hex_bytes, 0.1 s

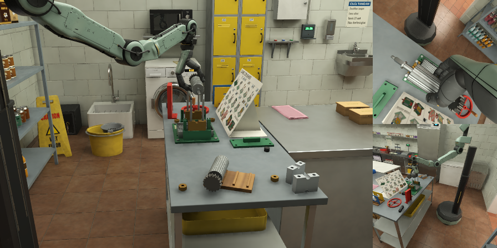R 45 349 1554, 60 80 4, -80 60 -5, 49, tips 20 22 148, 28 91 150, 6 90 150, -16 90 145. Base. Camera 1460, 0 33 94, 100 0 0

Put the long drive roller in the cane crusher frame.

7EE8AC8E0800800800B4B800800800800800800800800800800800800800800800
